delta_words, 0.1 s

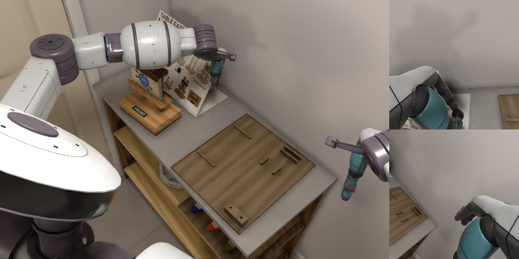R 381 707 474, 0 100 0, 52 0 86, 119, tips 21 -14 152, 30 130 154, 6 130 155. L 78 897 1020, -3 100 -7, -31 -8 -95, 6, tips 21 -39 153, 24 -74 154, 9 -55 79. Base. Camera 1129, 0 76 65, 100 0 0

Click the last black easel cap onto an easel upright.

R right 0 tipaway 0t500500500 L left 46 up 33 away 15 tipnear 1 cw 5 close 6t502483495i503516495m500500500 B500500500
